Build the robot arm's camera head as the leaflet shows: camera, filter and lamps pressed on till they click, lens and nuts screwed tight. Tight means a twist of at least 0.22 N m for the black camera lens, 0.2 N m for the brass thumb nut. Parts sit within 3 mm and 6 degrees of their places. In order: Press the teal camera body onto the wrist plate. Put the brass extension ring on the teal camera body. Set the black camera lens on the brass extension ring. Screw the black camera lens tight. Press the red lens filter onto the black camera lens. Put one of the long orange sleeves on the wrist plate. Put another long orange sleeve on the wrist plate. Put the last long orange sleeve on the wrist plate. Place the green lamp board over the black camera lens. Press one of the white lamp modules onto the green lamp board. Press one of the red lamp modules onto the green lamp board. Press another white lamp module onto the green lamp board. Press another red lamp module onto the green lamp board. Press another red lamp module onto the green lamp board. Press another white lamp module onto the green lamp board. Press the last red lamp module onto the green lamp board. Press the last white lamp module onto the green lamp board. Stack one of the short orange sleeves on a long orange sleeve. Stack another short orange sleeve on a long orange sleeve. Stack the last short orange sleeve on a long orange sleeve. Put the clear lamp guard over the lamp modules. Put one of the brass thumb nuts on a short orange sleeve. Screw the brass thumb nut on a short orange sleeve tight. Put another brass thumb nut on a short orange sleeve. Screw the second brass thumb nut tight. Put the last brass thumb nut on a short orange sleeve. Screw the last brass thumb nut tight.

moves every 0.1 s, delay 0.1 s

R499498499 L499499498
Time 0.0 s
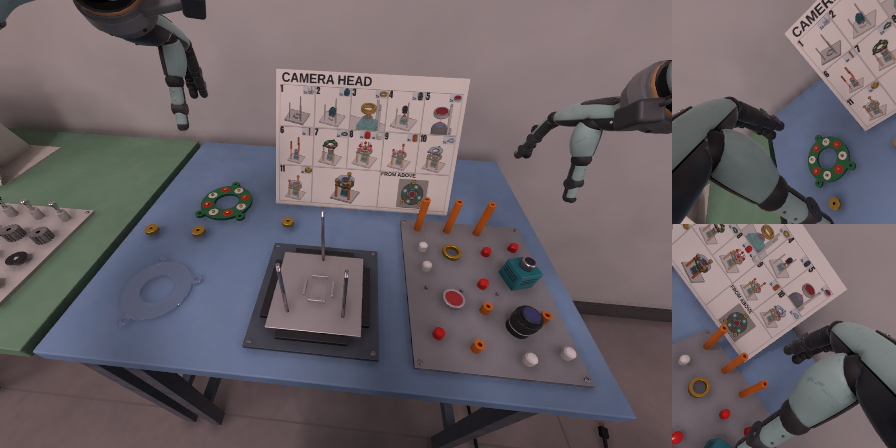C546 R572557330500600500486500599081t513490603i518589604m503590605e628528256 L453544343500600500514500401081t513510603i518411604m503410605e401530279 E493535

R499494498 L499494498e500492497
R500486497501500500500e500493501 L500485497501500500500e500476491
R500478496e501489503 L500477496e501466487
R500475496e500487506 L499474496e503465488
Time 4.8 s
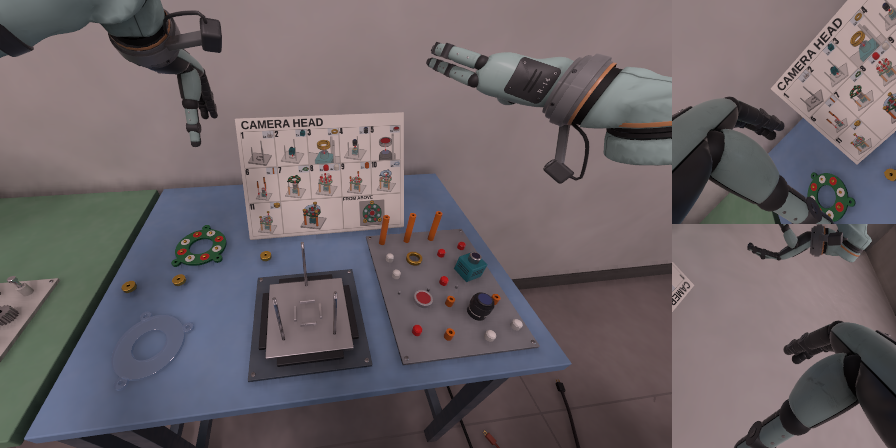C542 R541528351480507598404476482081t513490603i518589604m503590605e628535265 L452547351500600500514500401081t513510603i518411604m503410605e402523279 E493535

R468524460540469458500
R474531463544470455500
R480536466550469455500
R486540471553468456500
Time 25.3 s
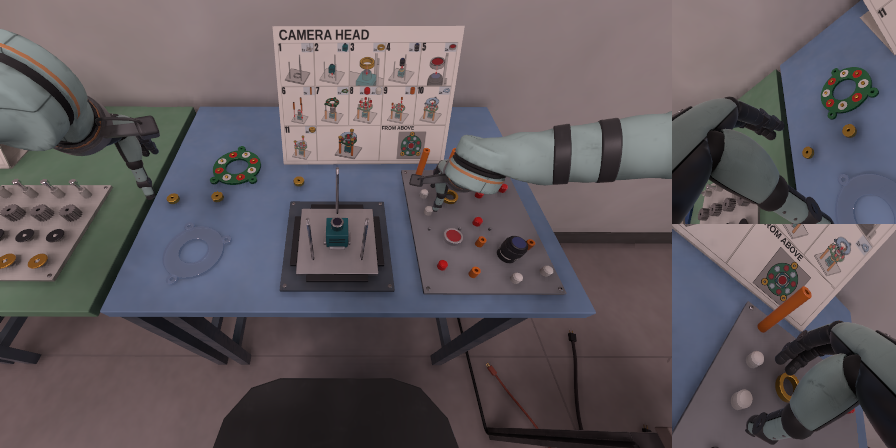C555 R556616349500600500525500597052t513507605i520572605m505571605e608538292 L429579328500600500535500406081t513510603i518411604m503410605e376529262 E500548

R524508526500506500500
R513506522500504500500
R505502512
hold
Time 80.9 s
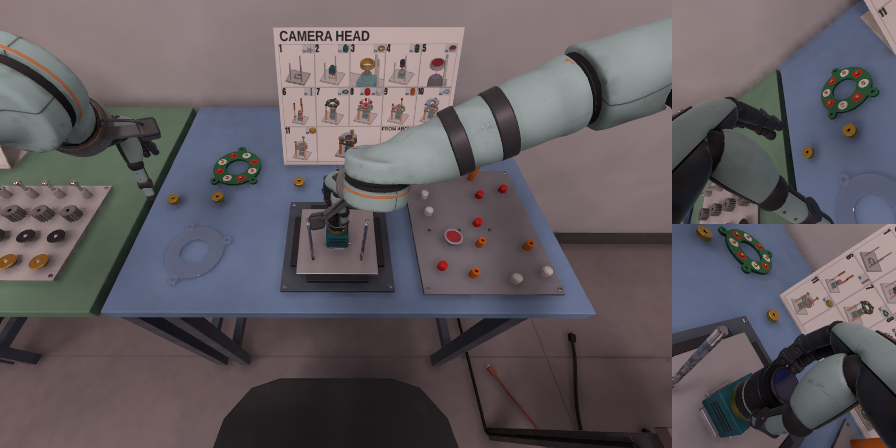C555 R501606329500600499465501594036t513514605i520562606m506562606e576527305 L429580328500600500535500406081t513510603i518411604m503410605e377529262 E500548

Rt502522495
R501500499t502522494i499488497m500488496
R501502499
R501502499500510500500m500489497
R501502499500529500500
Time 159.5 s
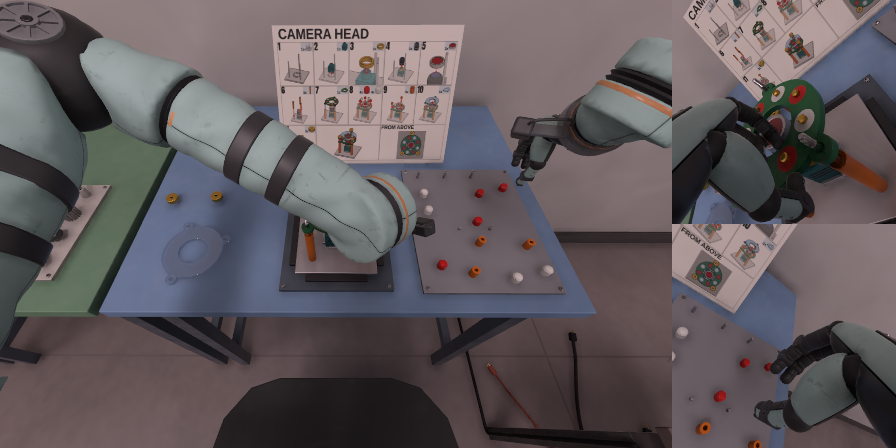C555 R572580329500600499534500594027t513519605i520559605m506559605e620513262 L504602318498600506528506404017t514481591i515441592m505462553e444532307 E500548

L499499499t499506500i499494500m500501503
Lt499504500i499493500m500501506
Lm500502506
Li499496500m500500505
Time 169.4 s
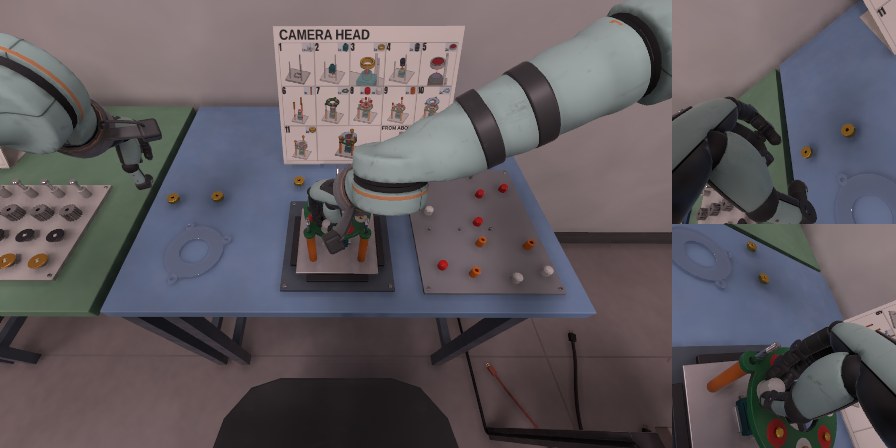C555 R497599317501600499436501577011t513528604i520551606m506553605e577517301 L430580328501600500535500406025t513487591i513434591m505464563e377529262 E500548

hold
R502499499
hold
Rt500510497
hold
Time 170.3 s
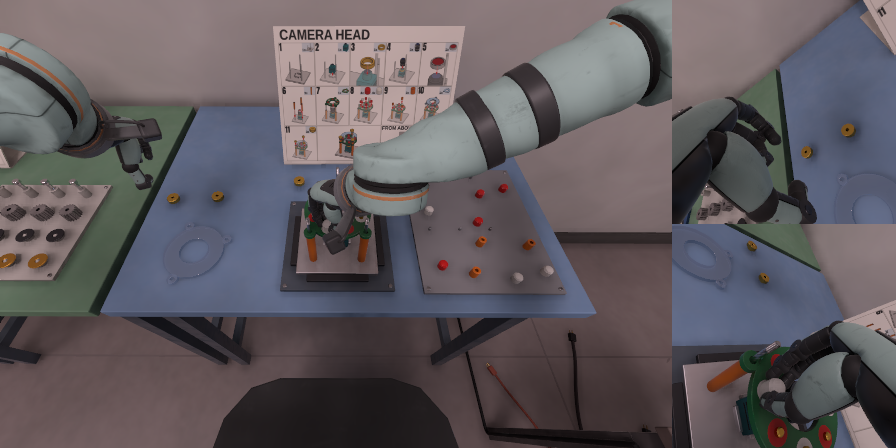C555 R497600317501600499436501577011t513528604i520550606m506553605e577518301 L430580328501600500535500406025t513487591i513434591m505464563e377529262 E500548

hold
R502501499
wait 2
Rt501508498i499495499m500496499
Rt500503499i500498499m500499499
Rt500499500i500501500m500501500
Rt500499500i500501500m500501500
Rt500498500i500502500m500502500
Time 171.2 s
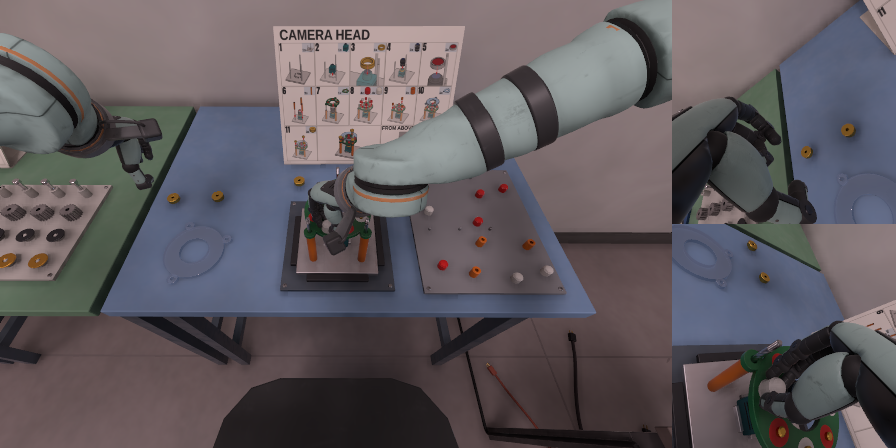C555 R497600318500600499436501577012t513527604i520551606m506553605e577518302 L430580328501600500535500406025t513487591i513434591m505464563e377529263 E500548

Rt500497500i500502500m500503500
Rt500494500i500507500m500506500
Rt500494500i499508499
Ri499508499m500502500
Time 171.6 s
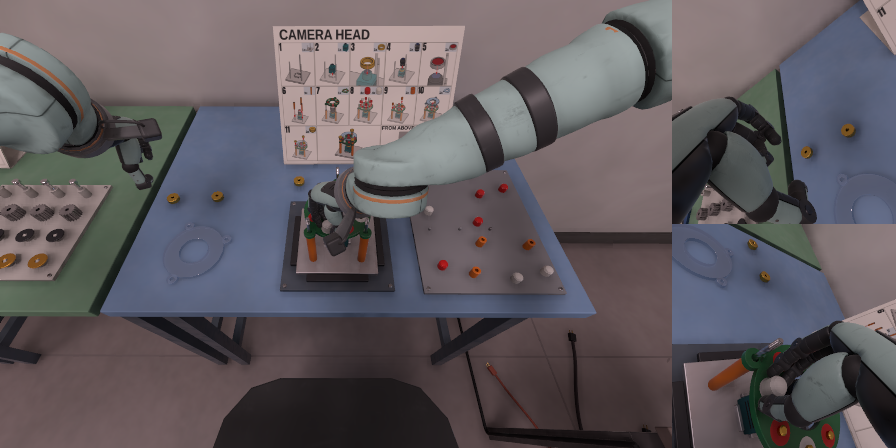C555 R497601317501600499436501577019t512524605i520554606m506557605e577518302 L430580328501600500535500406025t513487591i513434591m505464563e377529262 E500548

Ri499503500
Ri500499500
hold
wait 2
R501487498
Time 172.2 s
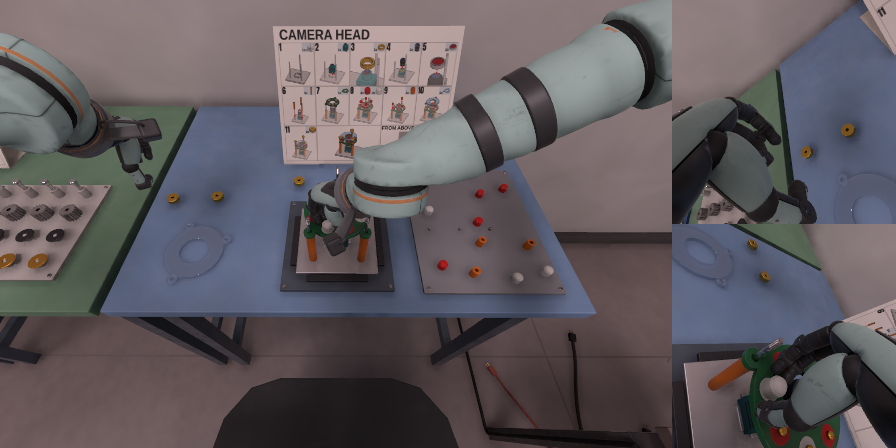C555 R497601317501600499436501577027t512520604i520559605m506559605e577518302 L430580328501600500535500406025t513487591i513434591m505464563e377529262 E500548

R502476498500501500500
R507471498500504500500
R513471498500507500500
R519481498500512500500
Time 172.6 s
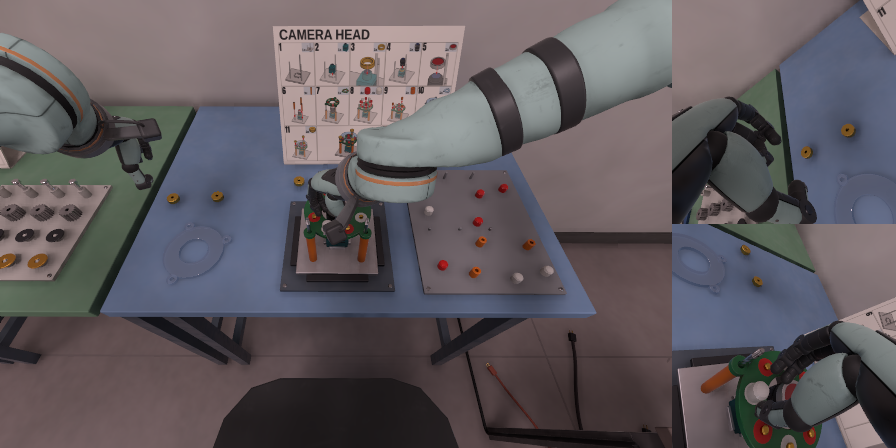C555 R499592317500600499438501579026t512520604i520559605m506559605e579513298 L430580328501600500535500406025t513487591i513434591m505464563e377529262 E500548

R524493497500516500500t500498500i500502500m500502500
R526499497500517500500
R527501497501518500500
R527502497501518499500e507495494
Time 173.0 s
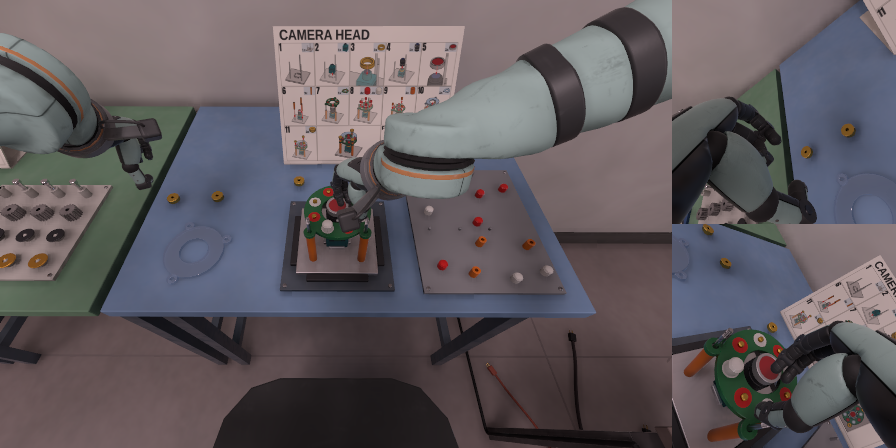C555 R508588317500600499457501590029t512519604i520560605m506560605e585509294 L430580328501600500535500406025t513487591i513434591m505464563e376529263 E500548

R527502497500518499500e507495494
R526503497500518500500e507498495
R526504497500518500500
R525507497500518499500
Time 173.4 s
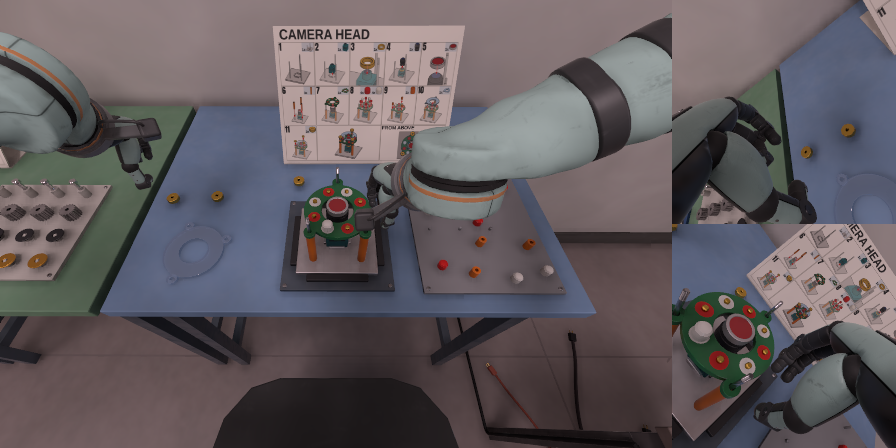C555 R520589316499600500483500599030t512518605i520561605m506561605e588507291 L430580328501600500535500406025t513487591i513434591m505464563e376529262 E500548

R524508498500518499500
R522510497500517499500
R521512497500517499500
R520513497500518499500
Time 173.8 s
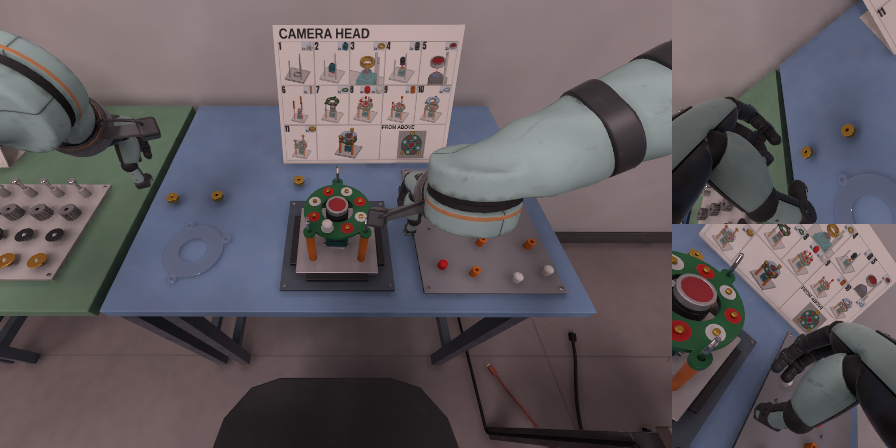C555 R530593315500600500510500599030t512518605i520561605m506561605e590508291 L430580328501600500535500406025t513487591i513434591m505464563e376529262 E500548

R520514497500518499500
R519516498500518500500
R518518498501518500500
R517520497501518499500
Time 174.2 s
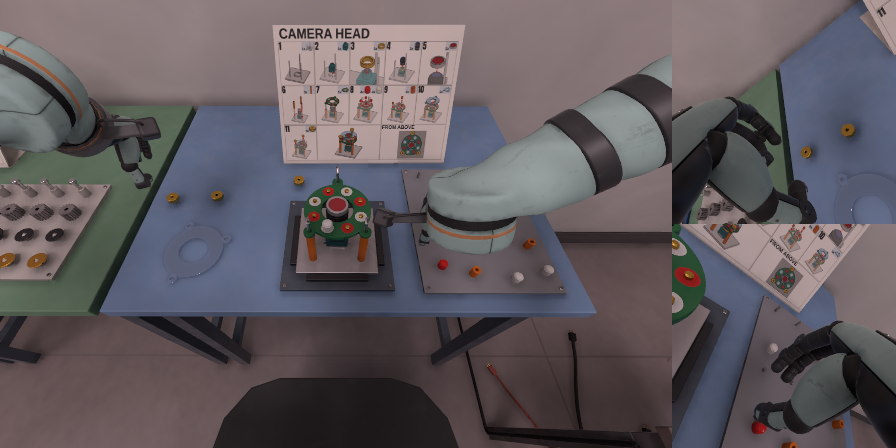C555 R539600315500600500537500593030t512518605i520561605m506561605e590512293 L430580328501600500535500406025t513487591i513434591m505464563e376529262 E500548

R517520498500517500500
R516520498500517500500
R516520498500518500500
R517520498500518500500
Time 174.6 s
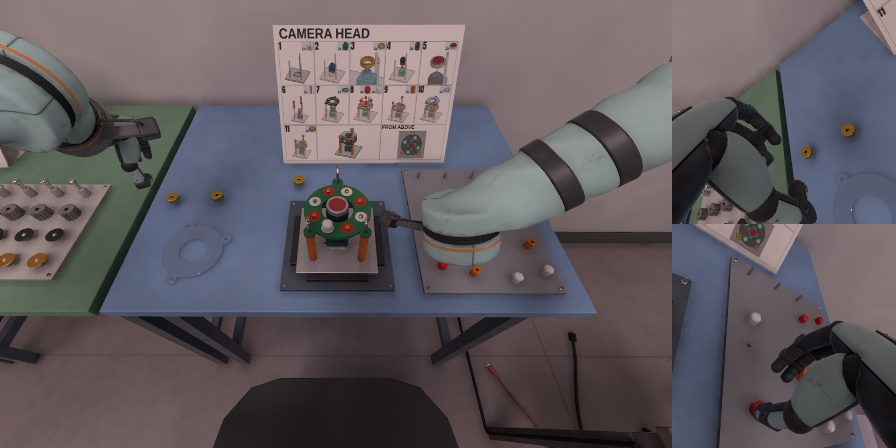C555 R546609314500600500560500580030t512518605i520561605m506561605e588519298 L430580328501600500535500406025t513487591i513434591m505464563e376529262 E500548

R516519497500517500500
R513516498500514500500
R510511498500510500500
R506505498500505499500
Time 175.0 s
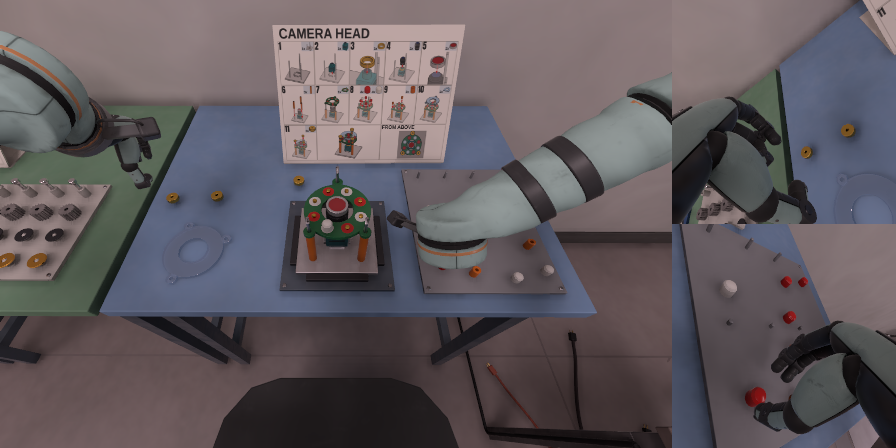C555 R552618314500600500579500562030t512518605i520561605m506561605e589526300 L430580328500600500535500406025t513487591i513434591m505464563e376529262 E500548

hold
hold
hold
hold
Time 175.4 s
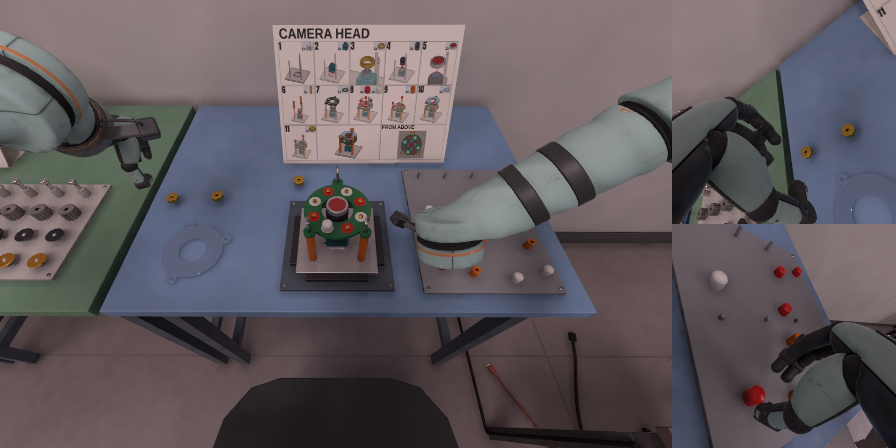C555 R554620313501600500581500558030t512518605i520561605m506561605e589528301 L430580328500600500535500406025t513487591i513434591m505464563e376529262 E500548

R500499500
hold
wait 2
R501506500500500501500
R502513501
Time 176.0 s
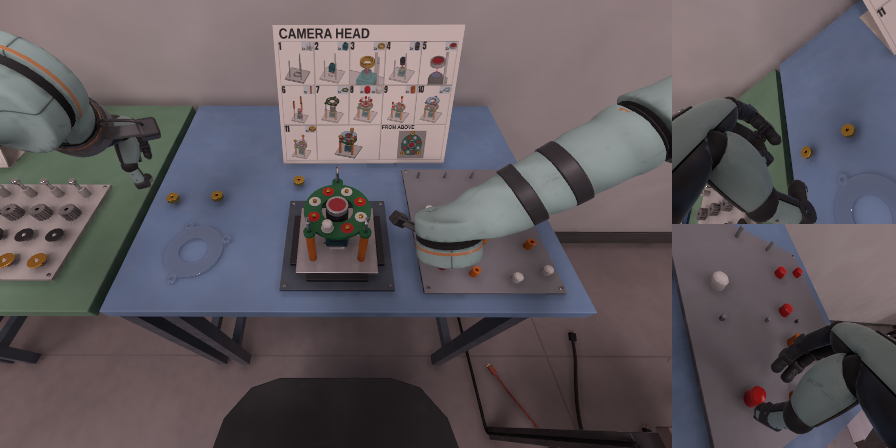C555 R553620313501600500581500558030t512518605i520561605m506561605e589528301 L430580328500600500535500406025t513487591i513434591m505464563e376529262 E500548

R502514500
R501511499501500500500
hold
R500500499
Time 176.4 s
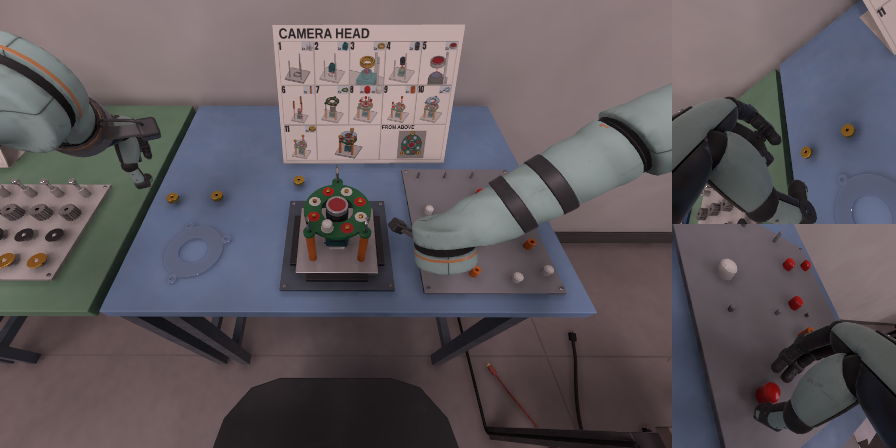C555 R554626314500600500581500558030t512518605i520561605m506561605e588532302 L430580328500600500535500406025t513487591i513434591m505464563e376529262 E500548

hold
Rt500506500i500496500m500496500
hold
Ri500496500m500496500
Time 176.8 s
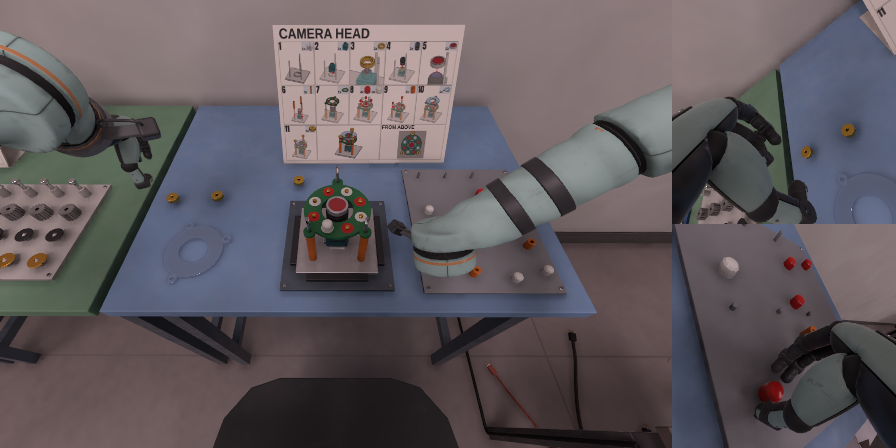C555 R554626314500600500581500558026t512520605i520559605m506559605e588533302 L430580328500600500535500406025t513487591i513434591m505464563e376529262 E500548

Rt500505500i500496500m500496500
Ri500496500m500496500
Rt500504500i500496500m500496500
Rt500504500i500496500m500496500
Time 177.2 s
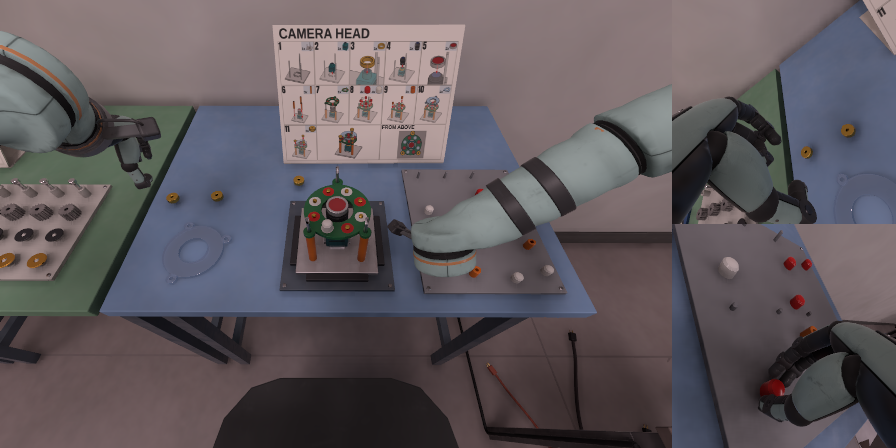C555 R554626314500600500581500558016t512526605i520554605m506554605e588533302 L430580328500600500535500406025t513487591i513434591m505464563e376529262 E500548

Rt501500500i500496500m500501500
Ri500496500m500501500
Rt500503499i500500499m500499500
Rt500508498i500499499m500496499
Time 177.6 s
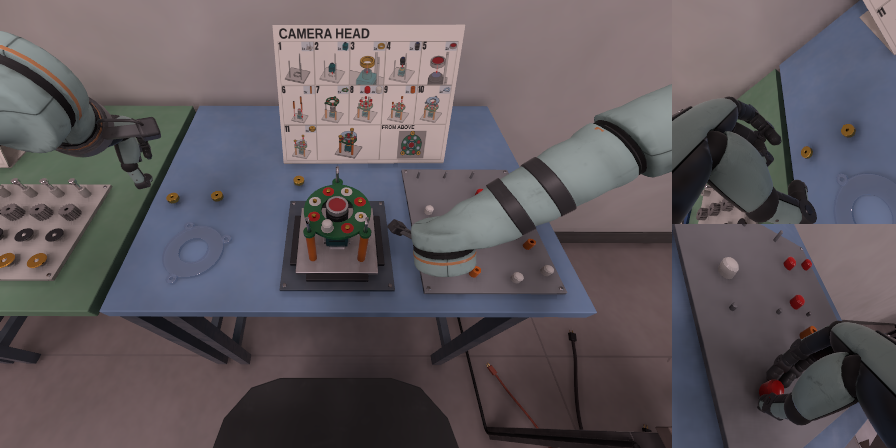C555 R554626314500600500581500558014t513526605i520551605m506554605e588533302 L430580328500600500535500406025t513487591i513434591m505464563e376529262 E500548

Rt500509498
Rt500507498
Ri499497500m499496499
Rt500507498i499497499m499495498
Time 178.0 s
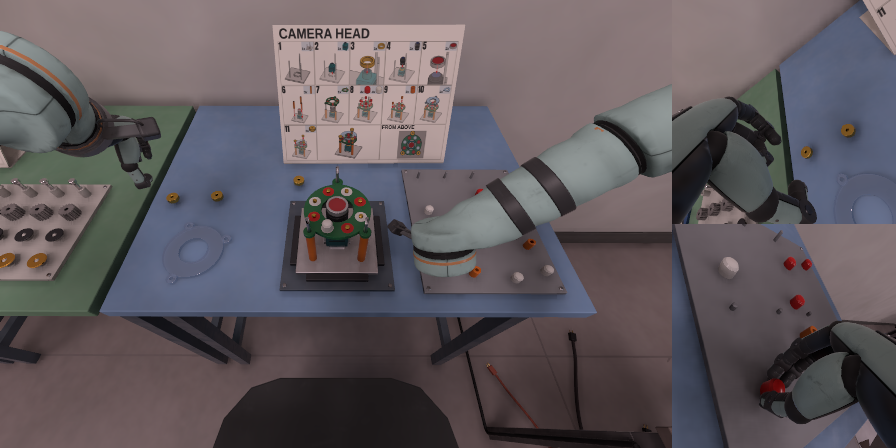C555 R554626314500600500581500558012t513528604i520552605m506554605e588533302 L430580328500600500535500406025t513487591i513434591m505464563e376529262 E500548

hold
hold
R501490499
R500480499
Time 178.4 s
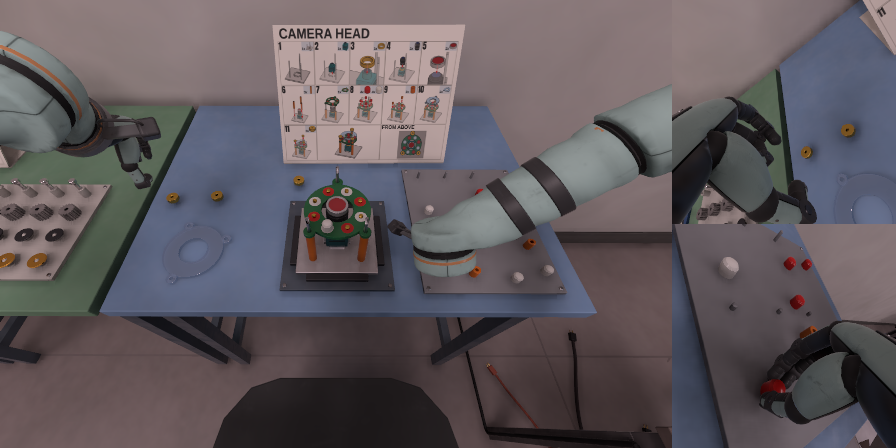C555 R554626314500600500581500558011t513528604i520551605m505553605e588533302 L430580328500600500535500406025t513487591i513434591m505464563e376529262 E500548

R498467500
R494459502500499500500
R482463508500493500500t500508497
R469472513500486500500t500509497i500496499m500495498
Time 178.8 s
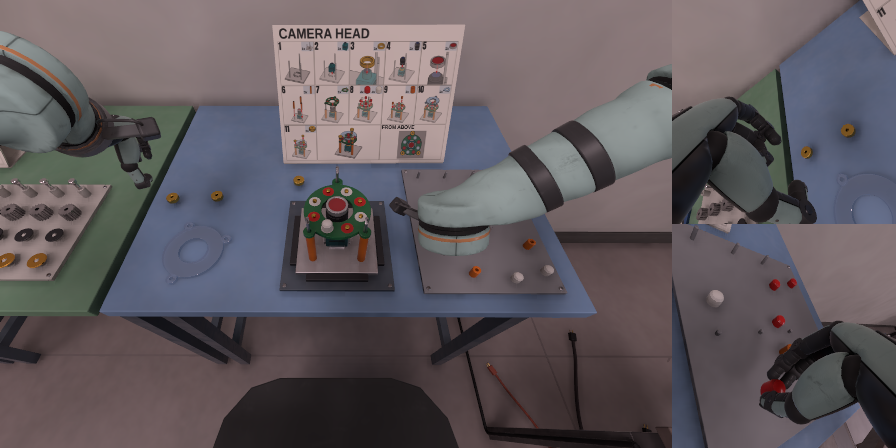C555 R551611315500600501580500560011t513528604i520551605m505553605e590523299 L430580328500600500535500406025t513487591i513434591m505464563e376529262 E500548

R460478517500483500500t500510497
R457480519500482500500
R457481519500482501500i499496499m500494498
R458481519500482501500
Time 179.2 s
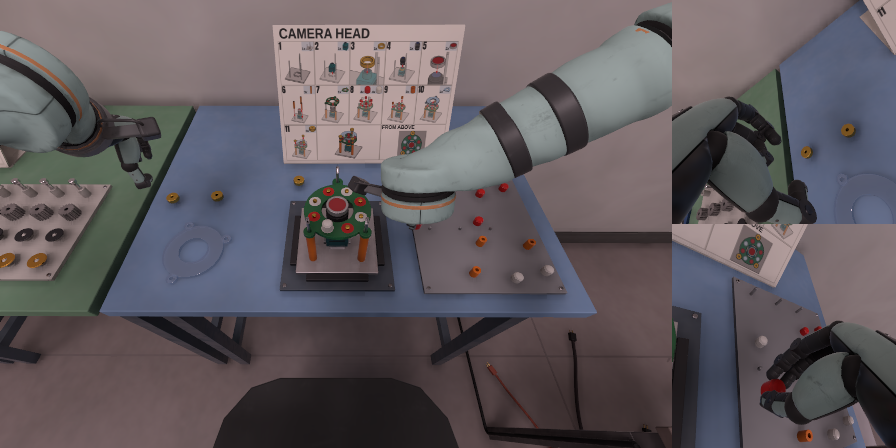C555 R534602323500600500562500578011t513529604i520551605m505553605e581516299 L430580328500600500535500406025t513487591i513434591m505464563e377529262 E500548

R458481519500482500500
R459482518501483501500
R470491513501487501500
R482501508500491501500
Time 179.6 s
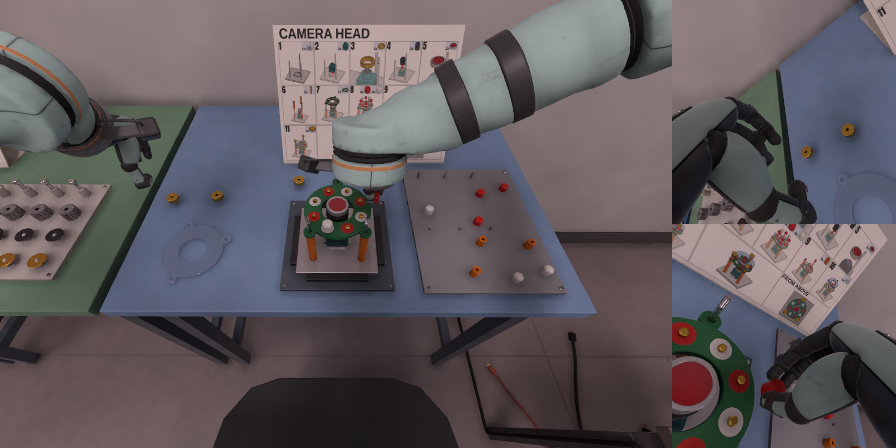C555 R515595331500600500540500592011t513529604i520551605m505553605e571513300 L430580328500600500535500406025t513487591i513434591m505464563e377529262 E500548

R492503503
hold
hold
hold
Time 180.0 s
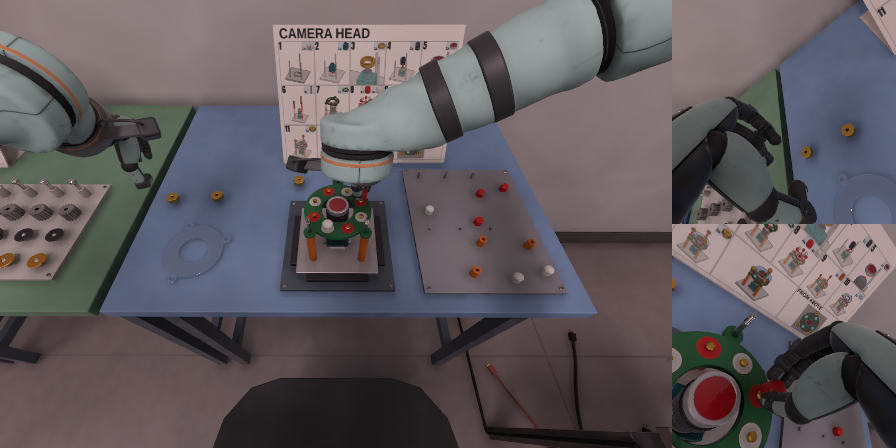C555 R512596332500600499535501594011t513529604i520551605m505553605e568514301 L430580328500600500535500406025t513487591i513434591m505464563e377529262 E500548

R501499499
hold
R501500499501500499500
R500500499502500497500
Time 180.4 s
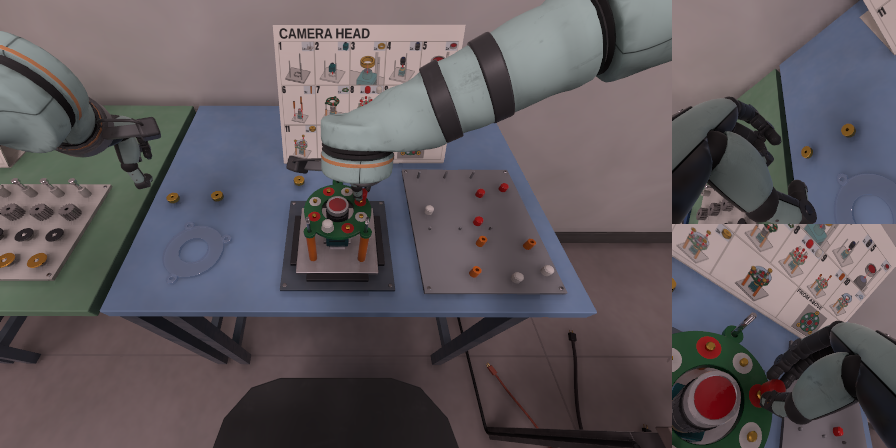C555 R512596332500600500535500594011t513529604i520551605m505553605e568515301 L430580328501600500535500406025t513487591i513434591m505464563e377529262 E500548

R499501498502500497500
R499502498501500498500
R500503499
R501504499
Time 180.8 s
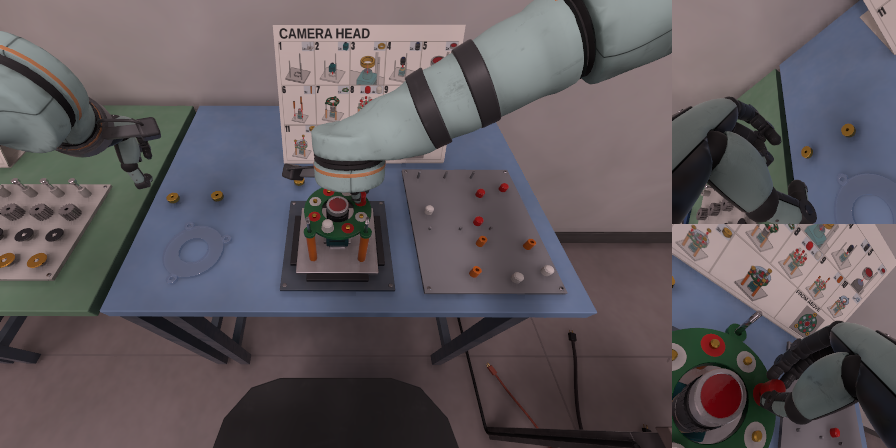C555 R511598332503600502535497594011t513529604i520551605m505553605e565514302 L430580328501600500535500406025t513487591i513434591m505464563e377529262 E500548

R501503499
hold
hold
hold
R501500499
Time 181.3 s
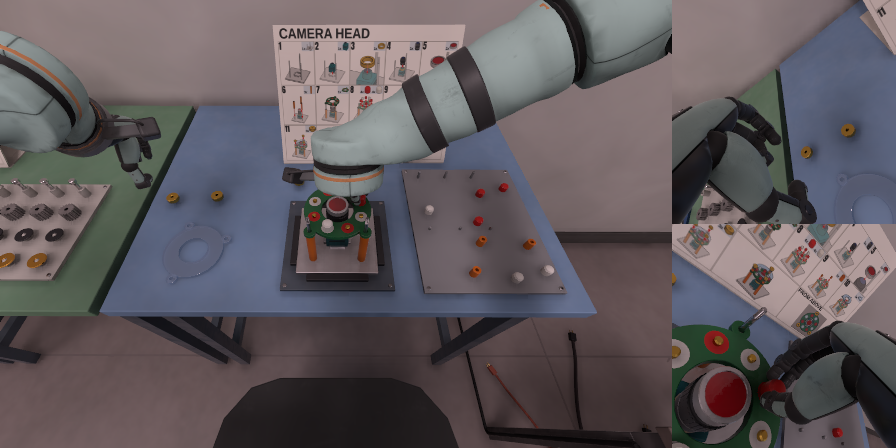C555 R511599332503600502535497594011t513529604i520551605m505553605e564515302 L430580328501600500535500406025t513487591i513434591m505464563e377529262 E500548

R501501499
R501501499
R502502499
hold
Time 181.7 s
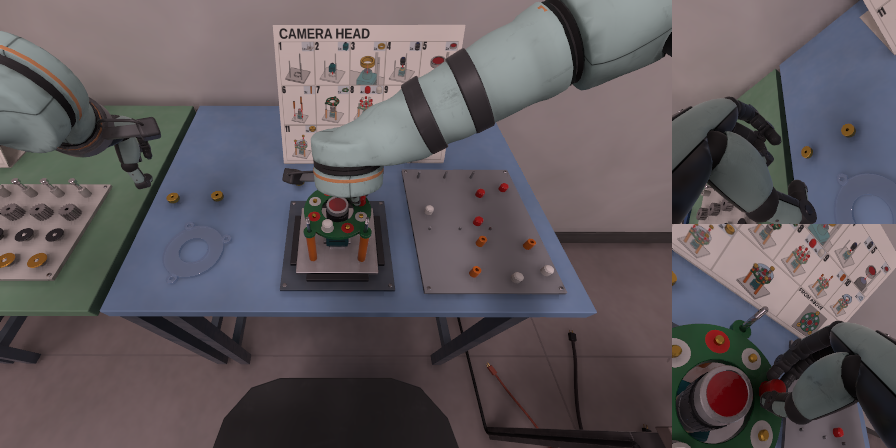C555 R511599332503600502535497594011t513529604i520550605m505553605e564516302 L430580328501600500535500406025t513487591i513434591m505464563e377529262 E500548

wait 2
Rt499507498i499497499m500495498
Rt500502500i500499500m500498500
Rt500499500i500501500m500501500
Rt500499500i500502500m500502500
Rt500499500i500502500m500502500
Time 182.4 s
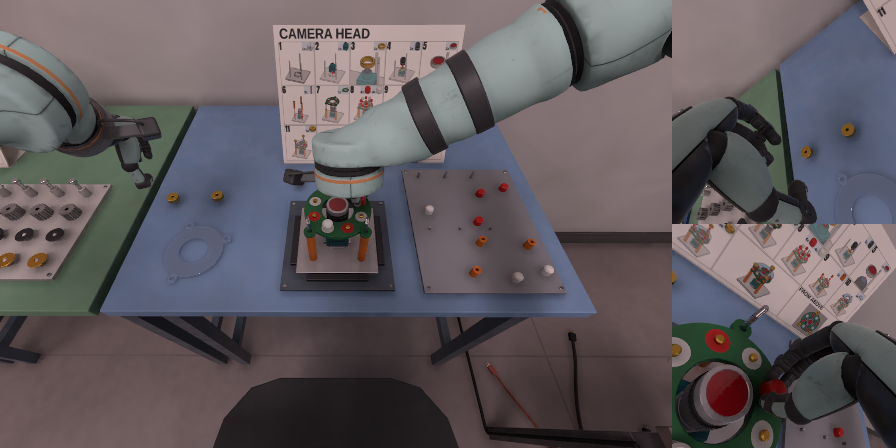C555 R511600332503600502535497594013t512527605i520551605m505554605e564516303 L430580328501600500535500406025t513487591i513434591m505464563e377529262 E500548

Rt500498500i500503500m500503500
Rt500494500i500506500m500506500
Rt500492499i500506500m500504500
Rt500493500
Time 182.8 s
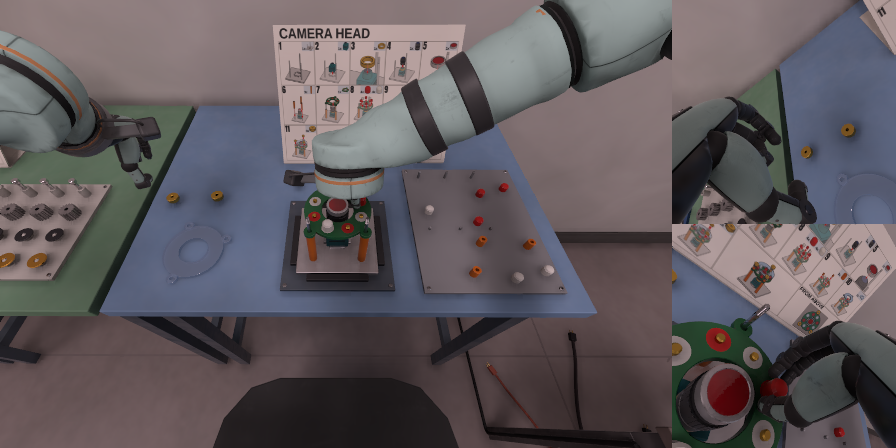C555 R511600332503600502535497594021t512523605i520556605m505558605e564516302 L430580328501600500535500406025t513487591i513434591m505464563e377529262 E500548

Rt500497500i500503500
hold
hold
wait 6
R502486499
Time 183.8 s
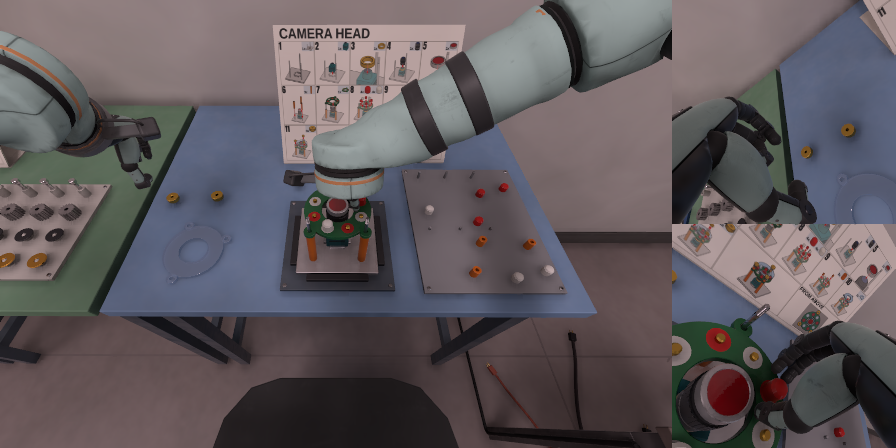C555 R511600332503600502535497594028t512519604i520560605m505559605e564516302 L430580328501600500535500406025t513487591i513434591m505464563e377529262 E500548

R506475500e509490494
R523479506499503501500
R540491513499506503500t501499500i500501500m500501500
R547509516499507502500
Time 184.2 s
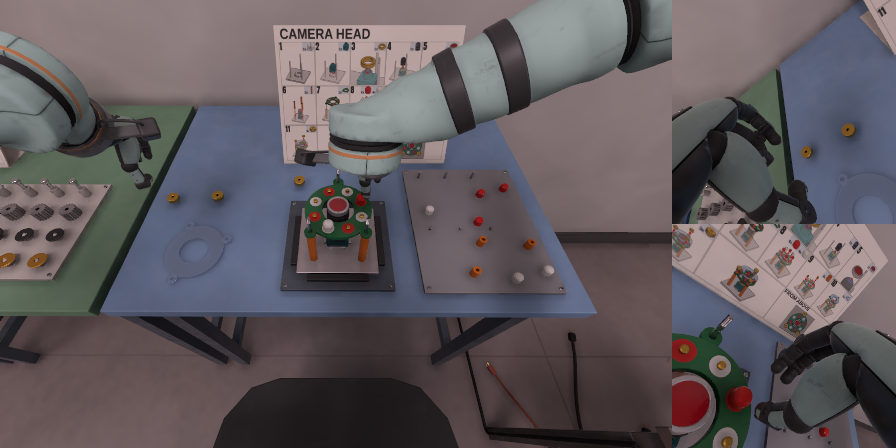C555 R518593335502600501538498593028t512519604i520560605m505559605e570513300 L430580328501600500535500406025t513487591i513434591m505464563e377529262 E500548

R546523515500507501500m500501500
R542531514500507500500
R539534513500507500500
R538535512500507500500
